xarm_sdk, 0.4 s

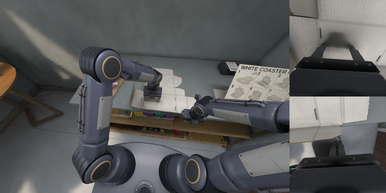R 324 -214 35, 14 0 -99, -2 -100 0, 5. L 461 9 15, 1 0 -100, -1 -100 0, 82. Base. Head 7 54. Camera 42 8 636, 58 7 -81, 12 -99 0
right.set_servo_cartesian([323.9, -213.6, 35.2, -179.9, -7.8, -0.9])
right.set_gripper_position(35)
left.set_servo_cartesian([460.8, 8.9, 14.8, 180.0, -0.3, -0.7])
left.set_gripper_position(631)
base.move(0.0, 0.0, 0.0)
head.move(6.9, 54.4)

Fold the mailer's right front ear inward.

right.set_servo_cartesian([330.4, -197.0, 33.8, -179.8, -8.2, -0.9])
right.set_gripper_position(56)
left.set_servo_cartesian([460.1, 9.7, 2.4, 180.0, 0.0, -0.7])
head.move(7.0, 54.4)
